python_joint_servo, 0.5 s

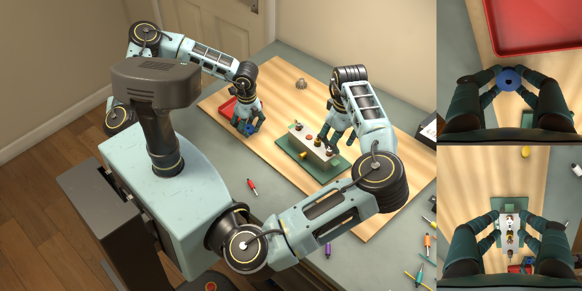R joints 111 24 -105 82 -70 87 60, 517 -92 148, 0 -1 -100, -100 9 0, 30, tips 19 -23 131, 19 23 131, -19 22 131, -19 -23 131. L joints 114 48 -126 110 -80 68 50, 449 207 27, 0 0 -100, 100 -9 0, 18, tips 19 16 131, 19 -18 131, -19 -19 131, -19 17 131. Torso joints 660. Base. Camera -168 -531 1033, 37 56 -75, 77 -63 -9
right.servo_j([1.939, 0.422, -1.831, 1.427, -1.228, 1.526, 1.047])
right.gripper.move(0.030)
right.move_thumb(0.019, -0.023, 0.131)
right.move_index(0.019, 0.023, 0.131)
right.move_middle(-0.019, 0.022, 0.131)
right.move_ring(-0.019, -0.023, 0.131)
left.servo_j([1.993, 0.837, -2.200, 1.918, -1.400, 1.195, 0.872])
left.gripper.move(0.018)
left.move_thumb(0.019, 0.016, 0.131)
left.move_index(0.019, -0.018, 0.131)
left.move_middle(-0.019, -0.019, 0.131)
left.move_ring(-0.019, 0.017, 0.131)
torso.move(0.660)
base.move(0.000, 0.000, 0.000)

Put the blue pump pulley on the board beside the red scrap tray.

right.servo_j([1.861, 0.138, -1.815, 1.188, -1.233, 1.496, 1.096])
right.move_middle(-0.019, 0.022, 0.130)
left.servo_j([2.005, 0.842, -2.192, 1.922, -1.391, 1.209, 0.870])
left.gripper.move(0.054)
left.move_thumb(0.019, 0.036, 0.131)
left.move_index(0.019, -0.036, 0.131)
left.move_middle(-0.019, -0.035, 0.131)
left.move_ring(-0.019, 0.035, 0.131)
base.move(0.000, 0.000, -0.001)
